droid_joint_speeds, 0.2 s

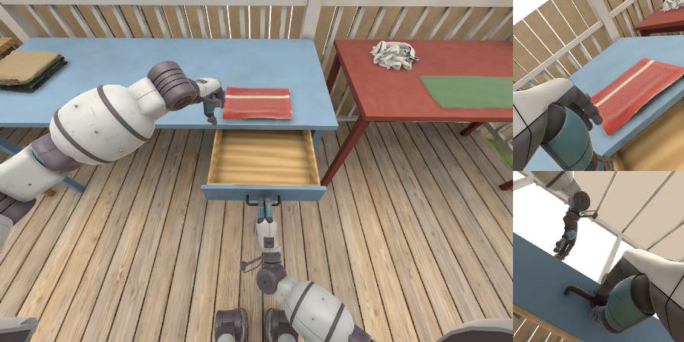R joints 12 23 -49 99 -125 -65 125, 480 -27 710, 98 2 -21, 21 0 98, 0, tips 22 52 152, 31 69 156, 7 66 154. L joints 74 47 -56 116 32 -70 49, 746 144 919, 17 -4 -98, -97 18 -17, 55, tips 21 -20 153, 30 -96 155, 6 -95 154. Torso joints 451. Base. Head 0 58. Camera 199 0 1393, 53 0 -85, 0 -100 0

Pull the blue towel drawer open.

[0.00, 0.00, 0.00, 0.00, 0.00, 0.00, 0.00, 1.00, -0.001, -0.009, 0.002, -0.003, 0.007, -0.001, 0.000, 0.008, 0.003, 0.00, 0.00, 0.00, 0.01, 0.00, -0.01, 0.01, 0.54, 0.000, 0.000, 0.000, 0.000, 0.000, 0.000, 0.000, 0.000, 0.000, 0.000, 0.000, 0.000, 0.00, 0.00, 0.00]
